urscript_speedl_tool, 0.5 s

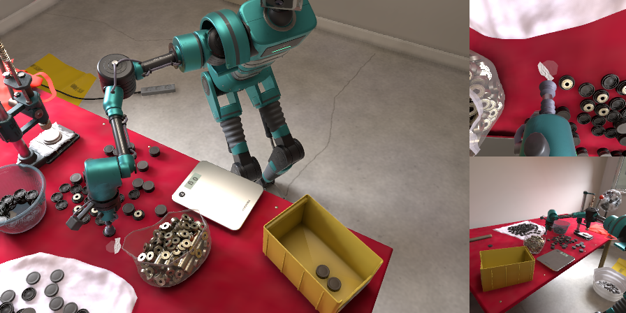R -317 874 501, -7 97 -23, -96 0 29, 40. Camera 935, 0 76 65, 100 0 0

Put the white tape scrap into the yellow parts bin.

speedl(in_tool([-0.007, 0.001, 0.107, 0.01, -0.33, 0.00]), a=5)
rq_move(255)
